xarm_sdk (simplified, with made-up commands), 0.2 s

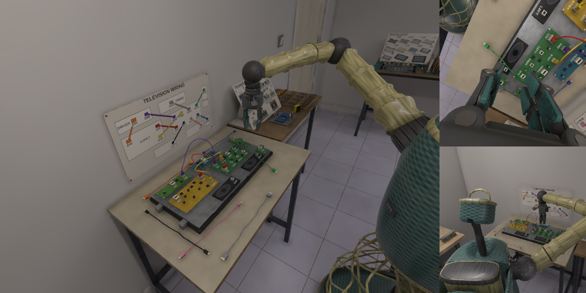R 647 -343 235, 0 0 -100, 99 -15 0, 40. Base. Camera 584 549 718, 20 -81 -55, -98 -20 -7
arm.set_servo_cartesian([646.7, -343.3, 235.3, -179.8, 0.1, 81.4])
arm.set_gripper_position(304)
base.move(0.0, 0.0, 0.0)

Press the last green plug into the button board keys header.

arm.set_servo_cartesian([613.0, -330.5, 234.7, -179.4, -0.6, 104.1])
base.move(-0.1, 0.0, 0.0)
